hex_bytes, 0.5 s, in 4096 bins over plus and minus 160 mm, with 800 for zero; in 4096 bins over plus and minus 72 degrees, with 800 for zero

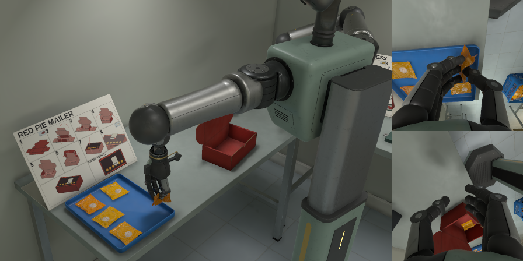R 381 916 1670, -1 99 -16, 39 -15 -91, 30, tips 0 -25 145, 23 23 147, 0 23 146, -23 23 147. L -107 961 1150, -2 100 -3, 62 -1 -79, 1, tips 0 19 144, 23 5 144, 0 0 147, -23 4 145. Base. Camera 1051, 1 52 85, 100 -2 0

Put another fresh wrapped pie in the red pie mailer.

8047F6804800800800C2D800800800800800800800800800800800800E786536BC8047F8A07FFF800800800800800800800800800800800800800800800
